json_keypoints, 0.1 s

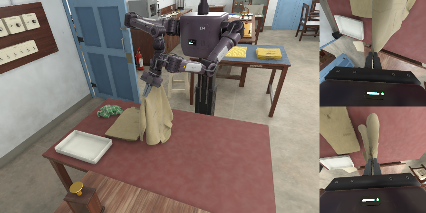R 437 -131 407, 33 13 -94, -19 98 7, 4. L 652 -84 407, 41 -28 -87, -17 91 -38, 3. Base. Camera 1368 514 932, -68 -48 -55, -54 84 -7
{"right": {"points": [397.2, -146.6, 519.5, 438.9, -143.1, 406.4, 434.3, -119.4, 408.0]}, "left": {"points": [603.1, -50.2, 511.3, 650.3, -73.3, 402.8, 654.3, -94.3, 411.5]}, "base": [0.0, 0.0, 0.000]}

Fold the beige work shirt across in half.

{"right": {"points": [389.6, -169.1, 518.8, 432.5, -162.5, 406.5, 428.9, -142.8, 408.1]}, "left": {"points": [596.4, -70.0, 509.6, 645.3, -96.9, 402.9, 648.7, -114.9, 410.9]}}
